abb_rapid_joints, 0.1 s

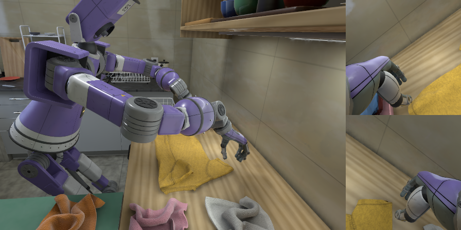R joints 101 42 -87 82 52 -55 51, 647 -197 83, 0 0 -100, 100 1 0, 35, tips 15 22 124, 21 72 125, 4 72 125, -12 72 121. L joints 103 39 -93 103 41 -69 76, 568 106 83, 0 0 -100, -100 -2 0, 35, tips 15 -22 125, 21 -72 126, 4 -71 125, -13 -72 121. Torso joints 427. Base. Camera 333 -838 528, 11 92 -38, 99 -10 4
T_ROB_R: MoveAbsJ [100.9,41.7,-86.6,82.2,51.5,-55.0,51.0], vmax, fine, tool0;
T_ROB_R: g_MoveTo 34.7;
T_ROB_R: Set_thumb [14.8,22.1,124.5];
T_ROB_R: Set_index [21.1,71.9,125.2];
T_ROB_R: Set_middle [4.3,71.8,125.4];
T_ROB_R: Set_ring [-12.2,72.0,121.4];
T_ROB_L: MoveAbsJ [102.5,38.9,-92.6,102.9,40.8,-68.9,75.9], vmax, fine, tool0;
T_ROB_L: g_MoveTo 34.8;
T_ROB_L: Set_thumb [15.1,-21.8,124.7];
T_ROB_L: Set_index [21.0,-71.8,125.9];
T_ROB_L: Set_middle [4.2,-71.5,125.4];
T_ROB_L: Set_ring [-12.7,-72.3,121.3];
Set_torso [427.0];
Set_base [0.0,0.0,0.0];

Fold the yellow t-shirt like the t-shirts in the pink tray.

T_ROB_R: MoveAbsJ [100.1,40.8,-86.7,81.3,50.6,-54.5,51.5], vmax, fine, tool0;
T_ROB_R: g_MoveTo 34.8;
T_ROB_R: Set_thumb [15.0,21.8,123.8];
T_ROB_R: Set_index [20.7,72.7,125.1];
T_ROB_R: Set_middle [3.7,72.3,125.1];
T_ROB_L: MoveAbsJ [100.8,40.6,-93.1,106.5,38.3,-69.7,78.1], vmax, fine, tool0;
T_ROB_L: g_MoveTo 35.0;
T_ROB_L: Set_thumb [15.0,-21.9,124.7];
T_ROB_L: Set_middle [4.2,-71.1,124.6];
